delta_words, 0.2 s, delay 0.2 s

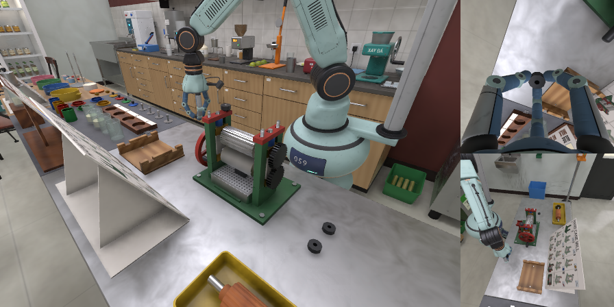R -125 299 770, 0 100 0, -67 0 -74, 23, tips 0 -20 146, 17 10 146, -16 9 146. Base. Camera 424, -1 52 85, 100 1 0

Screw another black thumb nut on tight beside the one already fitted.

R up 107 near 2 ccw 41 close 15t500511495i489492495m512492493 B500500500
